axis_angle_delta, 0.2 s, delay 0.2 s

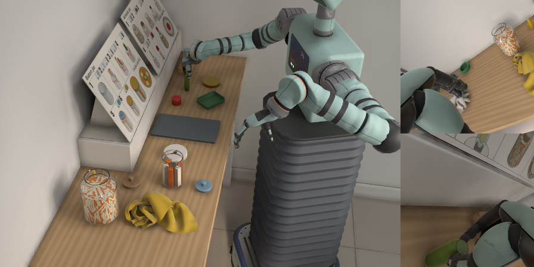R 386 -502 81, 0 0 -100, 29 -96 0, 9, tips 13 24 105, 13 54 106, 5 37 62. L 355 433 434, 0 0 -100, -100 0 0, 81, tips 13 10 103, 18 -89 104, 3 -90 105. Base. Camera 742 1570 1383, -16 -77 -61, -98 19 2

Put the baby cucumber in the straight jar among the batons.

right position: 0.1 0.0 0.7; gripper: 0.0; thumb: 0.0 0.3 -0.1; index: 0.0 -0.2 -0.1; middle: 0.0 0.0 -0.2
left position: 0.0 0.0 0.0
base: 0.0 0.0 0.0
